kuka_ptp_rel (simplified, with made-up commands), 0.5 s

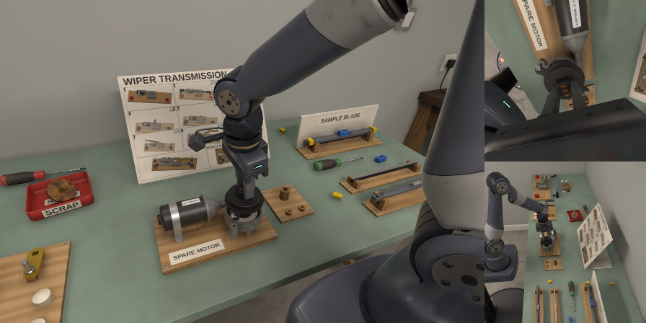R joints -30 23 108 -11 49 125, 380 151 987, 8 -12 -99, 100 5 7, 23. Torso joints 550. Base. Camera -22 348 1359, 75 -35 -56, -40 -92 4

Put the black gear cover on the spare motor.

PTP_REL {A1 -0.57, A2 1.57, A3 0.13, A4 -1.13, A5 -0.94, A6 1.26}
GRIP(13.4)
